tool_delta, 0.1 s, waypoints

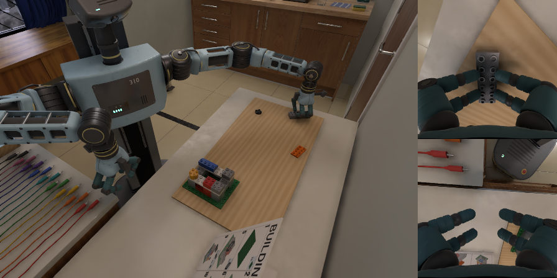R -269 565 404, 0 100 0, 46 0 89, 32, tips 19 -24 109, 19 24 109, -19 24 109, -19 -24 109. L 411 673 852, 0 100 0, 5 0 -100, 20, tips 19 18 109, 19 -18 109, -19 -18 109, -19 18 109. Base. Camera 1451, -1 69 72, 100 2 0

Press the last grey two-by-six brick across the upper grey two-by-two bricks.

R500500500500500501501t500500500i500500500m500500500r500500500 L493507469500499500485t500493495i500511493m500511493r500490493 B500500501
